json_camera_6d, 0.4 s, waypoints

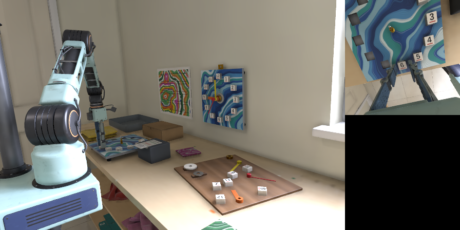R -365 143 1242, 7 98 18, 58 11 -81, 37. Base. Camera 404, -7 -98 -18
{"arm": {"position": [-0.365, 0.143, 1.242], "rotation": [0.812, -0.160, 0.562, 0.580, 0.107, -0.807], "gripper": 0.037}, "base": [0.000, 0.000, 0.000]}

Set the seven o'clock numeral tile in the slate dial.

{"arm": {"position": [-0.338, 0.098, 1.203], "rotation": [0.816, -0.158, 0.555, 0.574, 0.114, -0.811], "gripper": 0.037}, "base": [0.000, 0.000, 0.000]}
